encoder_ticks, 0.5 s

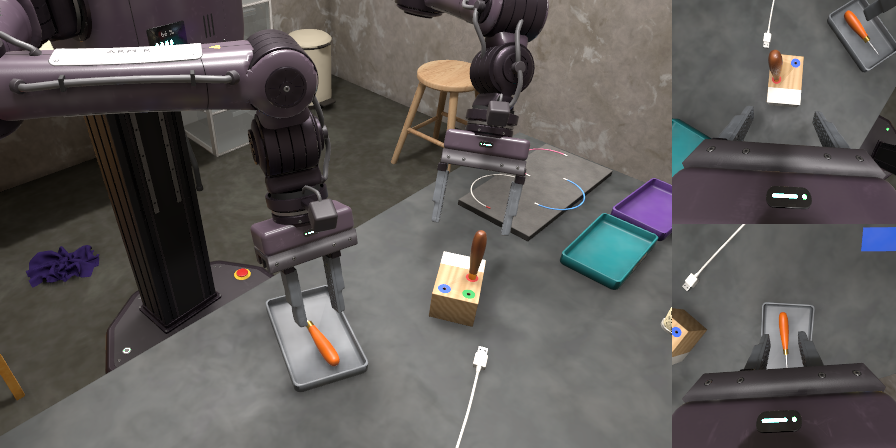R joints 93 32 -95 92 -83 -17 -11, 571 -154 71, 32 -12 -94, -34 -94 0, 40. L joints 79 35 -72 73 -72 3 -120, 628 101 89, 20 -46 -87, -92 -40 0, 86. Torso joints 625. Camera 890 -474 551, -53 58 -61, 74 67 0
3109,2415,970,3099,1100,1853,1927,40,2945,2442,1228,2884,1228,2078,677,86,625

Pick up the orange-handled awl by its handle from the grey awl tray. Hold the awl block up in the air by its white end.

3124,2408,934,3086,1128,1867,1926,40,2943,2421,1221,2854,1237,2081,669,86,621
